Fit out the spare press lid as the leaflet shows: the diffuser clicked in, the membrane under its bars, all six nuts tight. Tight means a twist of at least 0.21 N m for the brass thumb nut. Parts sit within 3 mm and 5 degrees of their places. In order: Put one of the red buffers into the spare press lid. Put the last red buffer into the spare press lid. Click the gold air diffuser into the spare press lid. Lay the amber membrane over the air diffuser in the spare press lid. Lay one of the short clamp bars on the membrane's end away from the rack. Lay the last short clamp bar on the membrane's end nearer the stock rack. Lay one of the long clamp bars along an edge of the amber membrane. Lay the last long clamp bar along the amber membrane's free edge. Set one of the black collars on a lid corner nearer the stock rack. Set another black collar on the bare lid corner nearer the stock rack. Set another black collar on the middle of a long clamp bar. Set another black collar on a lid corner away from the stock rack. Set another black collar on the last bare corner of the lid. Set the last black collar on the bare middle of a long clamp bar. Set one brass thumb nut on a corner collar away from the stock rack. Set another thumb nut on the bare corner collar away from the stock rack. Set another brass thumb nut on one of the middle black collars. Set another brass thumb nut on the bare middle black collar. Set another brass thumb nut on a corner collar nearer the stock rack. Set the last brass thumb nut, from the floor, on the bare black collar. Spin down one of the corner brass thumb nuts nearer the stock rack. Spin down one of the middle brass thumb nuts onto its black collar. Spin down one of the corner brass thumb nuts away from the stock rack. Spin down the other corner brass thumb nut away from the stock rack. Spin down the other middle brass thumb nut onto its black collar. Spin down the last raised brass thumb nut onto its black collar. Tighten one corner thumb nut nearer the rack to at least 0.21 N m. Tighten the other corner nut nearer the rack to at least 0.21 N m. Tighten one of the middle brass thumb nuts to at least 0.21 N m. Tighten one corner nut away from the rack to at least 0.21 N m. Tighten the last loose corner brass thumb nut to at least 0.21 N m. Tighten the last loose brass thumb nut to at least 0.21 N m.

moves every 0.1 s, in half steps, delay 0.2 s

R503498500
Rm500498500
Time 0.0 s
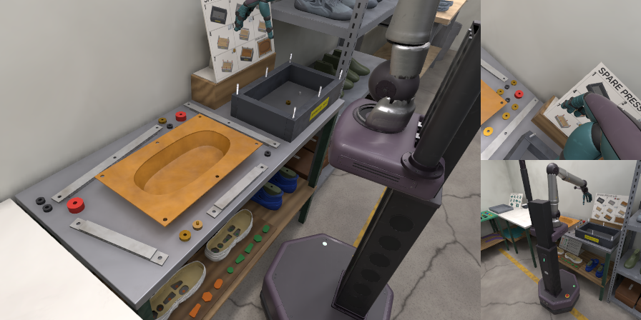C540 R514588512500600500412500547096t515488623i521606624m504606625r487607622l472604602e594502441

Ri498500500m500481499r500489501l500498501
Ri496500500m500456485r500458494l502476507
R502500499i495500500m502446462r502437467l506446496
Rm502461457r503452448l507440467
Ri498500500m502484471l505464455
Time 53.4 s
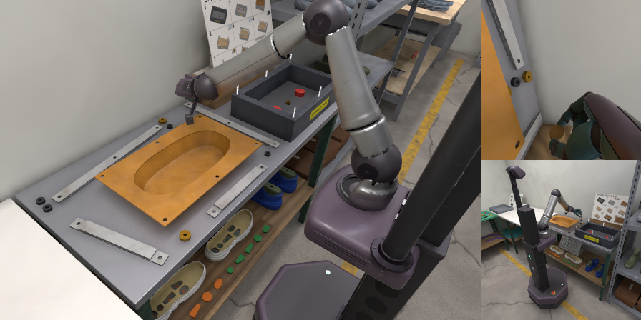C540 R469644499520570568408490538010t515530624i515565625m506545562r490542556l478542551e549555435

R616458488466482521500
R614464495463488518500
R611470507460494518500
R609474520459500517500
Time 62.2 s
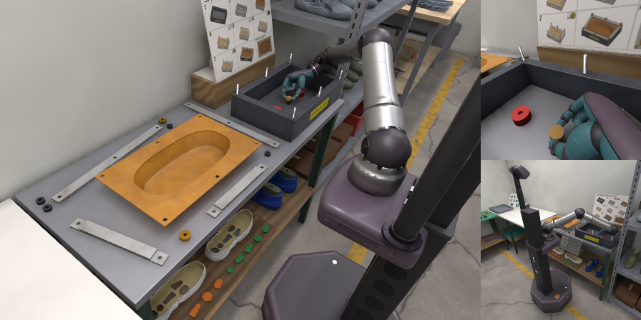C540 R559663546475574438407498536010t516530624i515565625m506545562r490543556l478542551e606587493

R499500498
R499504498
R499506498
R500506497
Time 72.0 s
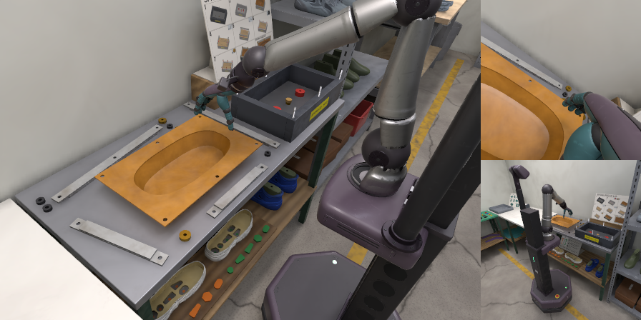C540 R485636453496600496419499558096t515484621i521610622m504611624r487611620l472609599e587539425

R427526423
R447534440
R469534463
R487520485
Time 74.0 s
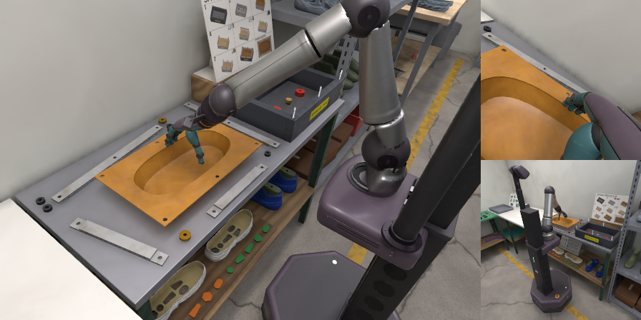C540 R467654435495600496419498559096t515484621i521610622m504611624r487611620l472609599e564546424

R503534500t500488493i500513490m500516488r500515489l498514487
R503514500t502481487i500517488m500518486r500519486
Rt501484487i500512491m500516488r500516488
Rt499480483i500514489m500516489r500515489l499505494
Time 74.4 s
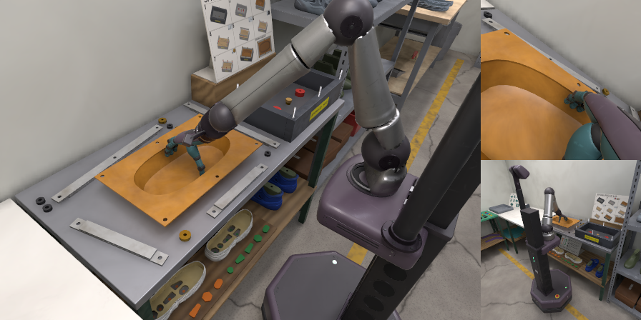C540 R468664435495600495419498559096t515480619i521617616m504617617r488617614l471618591e556550421

Rt499475480i500515489m499516490r500515489l499503496
Rt501471476i500516488m499517489r499514490
Rt502467473i500516488m499518489r499516489
Rt503464470i500517487m499519488r499517489
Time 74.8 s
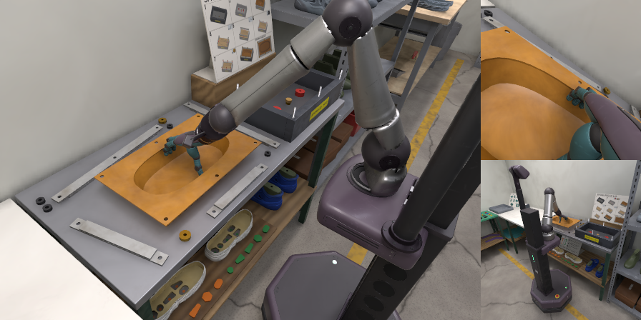C540 R468665435495600495419499559096t513486619i521621611m505621612r488622608l469625584e556550421

Rt504461466i499518487m499520488r499518488
Rt505458462i499519486m498521486r499519487
Rt506457461i499520485m498523485r499520486
Rt507457461i500522484m498524485r499521485
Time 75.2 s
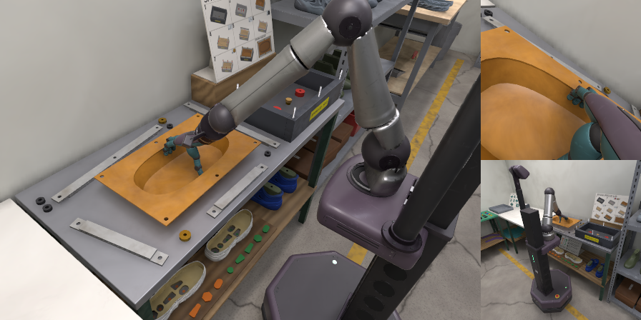C540 R468665435495600495419499559096t512486619i521622610m505622612r488623608l469625583e555550421

Rt508457461i500523483m498525484r499522484
Rt509457460i500523481m498526482r499523483
R500494506t510456460i500524480m498526482
R500492506t511455459i500524479m498526481r498523482
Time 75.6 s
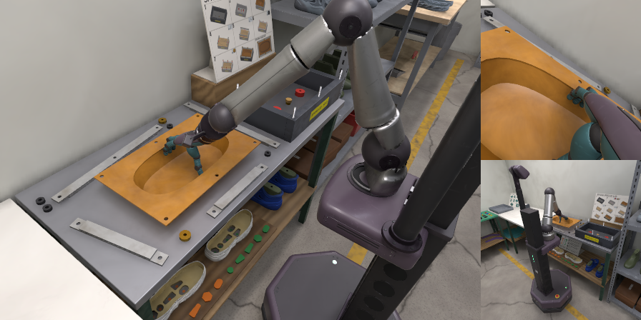C540 R468665435496600495419500559096t512488620i521624611m504625611r488625607l469625583e556550422

R501498502t513457460r498519483
R501500502
R501496502t513459461
R501494502t513459461i501517483m499520486
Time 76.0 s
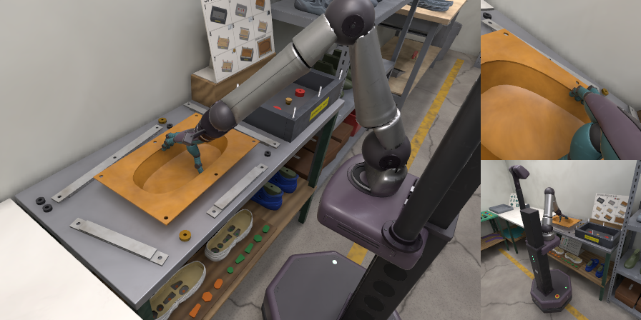C540 R468664435495600495419498559096t513485619i520631607m504631607r488631604l469625583e556550421

R501492502
R500490500i501516483m499519486r497518484
R500486500
R500484500t512458460i501516484m499519487
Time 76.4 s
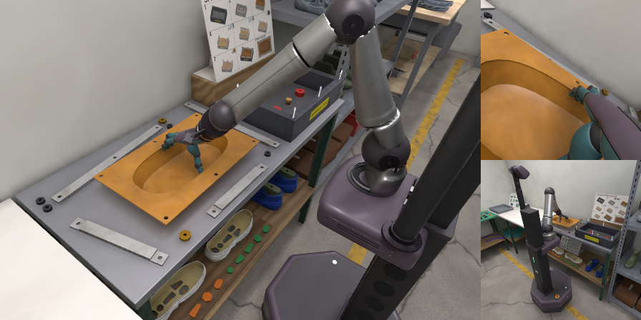C540 R468663435495600495419499558096t515485619i521631606m504631607r488631604l469625583e557550422

R503482500i501515486
R503482500r496518484
R503480500i501513487m499517487r496516485
R503476500i501513488m499517488
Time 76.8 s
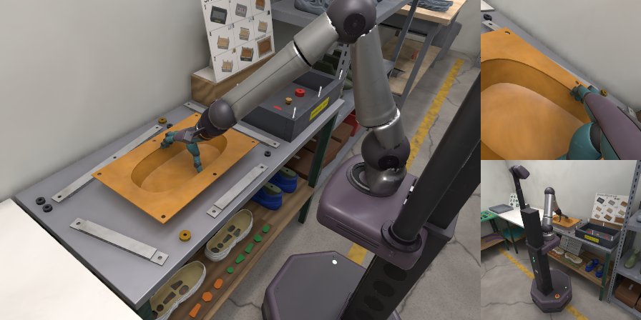C540 R467662435495600495419499559096t518485619i521633605m504632607r488633604l469625583e558549422

R503472500i501512488r496515485
R501470502i501512489
R503478500i501512489m499516488
Ri502511489r496515486
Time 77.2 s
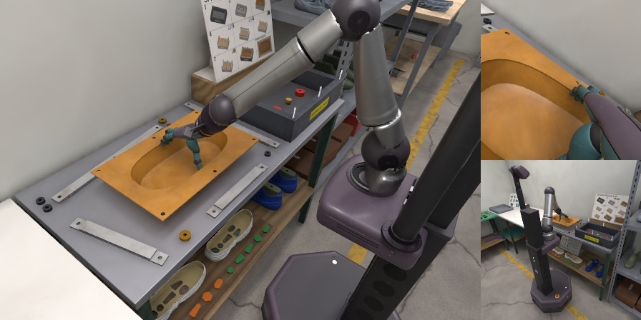C540 R468659435495600495419498559096t518484619i521632605m504632608r488632604l469625583e560548423

Ri502511490
hold
Rt509459460i502511491m499516489r495515486
R505492503i502510491
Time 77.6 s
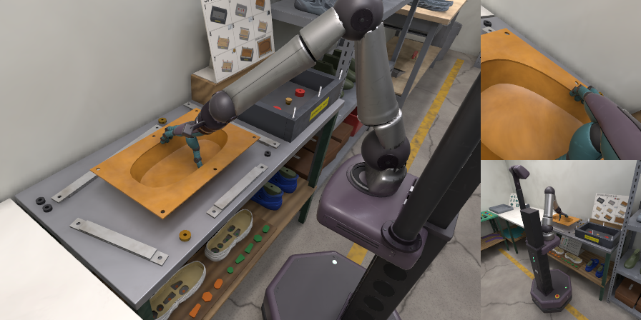C540 R468657435495600495419498559096t517484619i521632605m504631608r488632604l469625583e561547423

R518480518i502510491r495515487
R535466538i502510492m500516489r495515487
R555452561i502510492r495515487
R568446576i502510492
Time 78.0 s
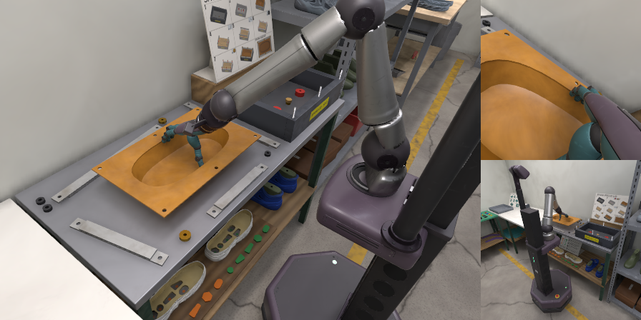C540 R469656437495600495419499559096t518484619i521631606m504631608r488631604l469625583e562547423

R575442585i502509492
R577442587
R578440586500502500500m500516488r494515486
R578440586t509460461i503509492r494515486
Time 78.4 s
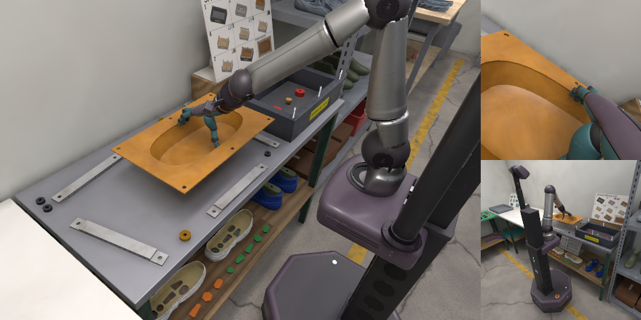C540 R480647450494600495419498559096t517483619i521631606m504630609r488631605l469625583e575542427

R580440587
R578440589
R578440589
R578440589
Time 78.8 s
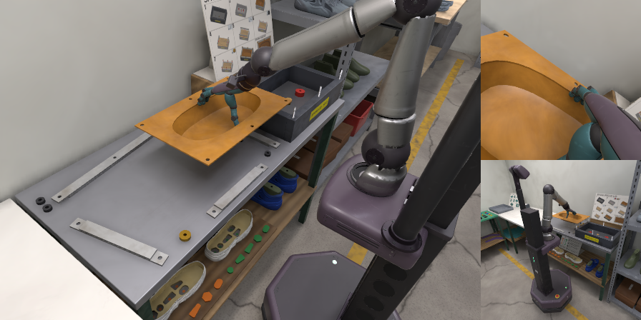C540 R494638466494600495420498560096t518482618i521630606m504629609r488630605l469625583e589539427

R581444589r493517486
R581448589m499518487r493517485
R582460593i503510493
R583472595m500519487
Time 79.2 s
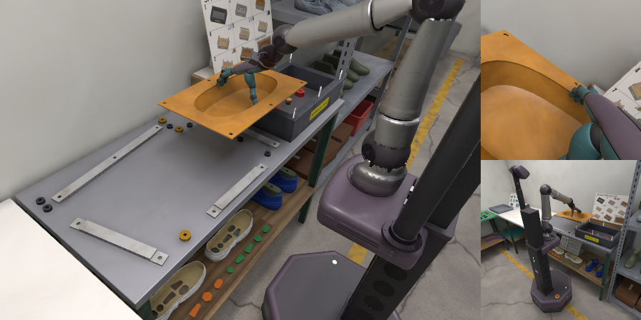C540 R508628481495600495420499560096t518482618i521630606m504629609r488630605l469625583e597538423

R586486598
R586492598m500519486
R586494598502502499500r492518485
R584494599e515506548
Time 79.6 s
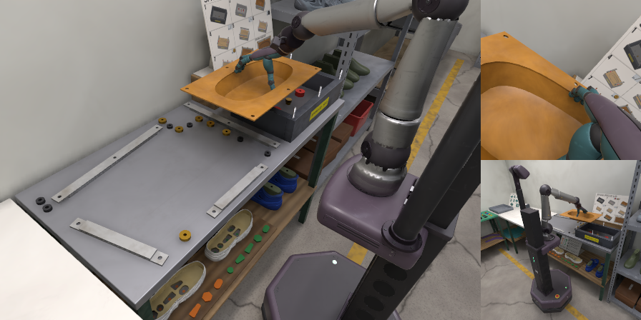C540 R522624498494600495420498559096t518482618i521630607m504629609r488630605l469625583e599538423

R584496599r492518484
R586496598
R586496598m500520485
R585496596i503510491
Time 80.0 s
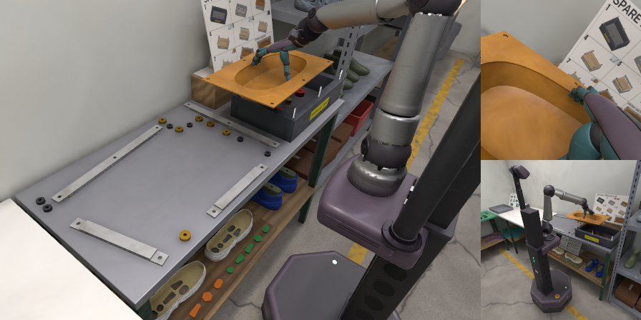C540 R537624516495600495420499560096t517483618i521630607m504629609r488630605l469625583e601539431

R583496597r492518483
R579496593
R569500578t509460461r491518483
R553504560r491518482
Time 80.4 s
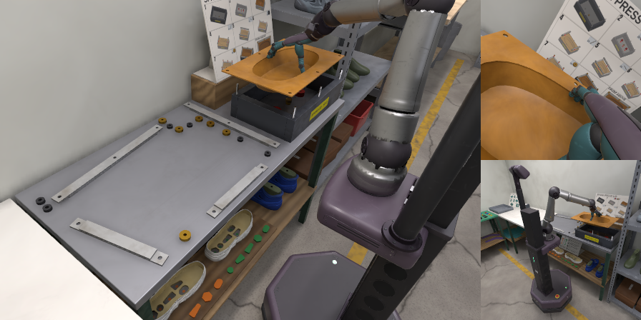C540 R551624533495600495420499560096t516483618i521630607m504630609r488630605l469625583e605542442

R531502534
R514498514i504510492
Rm500521485
Rr491519483
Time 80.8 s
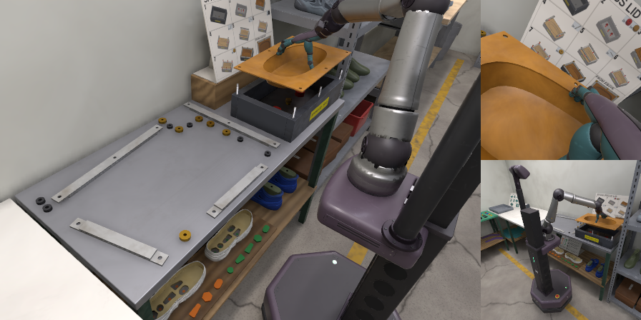C540 R560626544495600495420499560096t516483618i521630607m504629608r488630605l469625583e608546451

hold
R500498497t509460461
R499514498501502502500r491519482
R499534498
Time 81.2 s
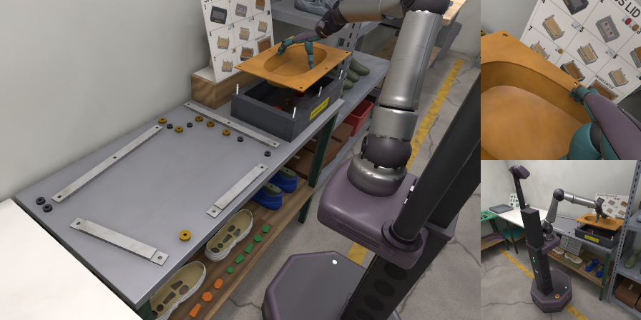C540 R560626544495600495420499560096t516483618i521630607m504630608r488630605l469625583e608546452

R497550497500502503500m499521484
R497558497501502504500r490519482
R499552498t509460461i503509493
R500542497
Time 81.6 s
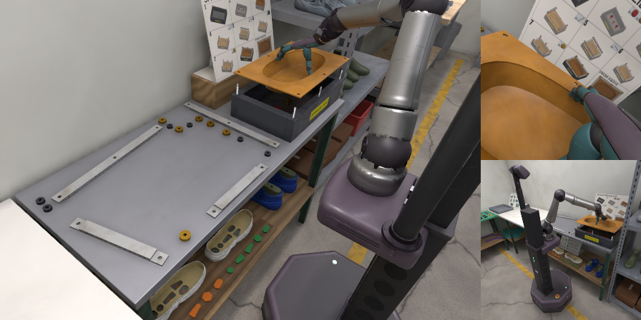C540 R560633544494600495421498561096t516483618i521630607m504630608r488630605l469625583e608547453

R500524497m499522484
Ri504509493
hold
hold
